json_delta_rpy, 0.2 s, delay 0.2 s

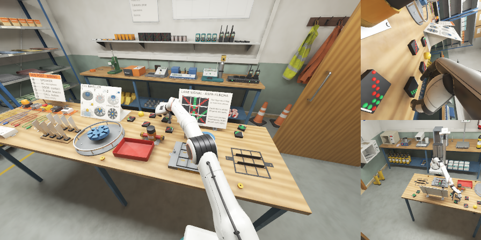R 848 503 49, 60 -3 -80, 7 100 1, 47, tips 21 19 177, 21 113 178, 9 61 105, -14 57 94, -30 55 84. Base. Camera 28 178 655, 79 18 -59, 23 -97 0

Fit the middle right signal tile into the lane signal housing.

{"arm": {"position": {"x": 0.8, "y": 3.7, "z": -12.8}, "rotation": {"roll": 0.1, "pitch": -0.4, "yaw": 0.4}, "grip": 0.29, "thumb": {"thumb_x": 0.0, "thumb_y": 6.2, "thumb_z": 0.0}, "index": {"index_x": 0.0, "index_y": -6.7, "index_z": 0.0}}}
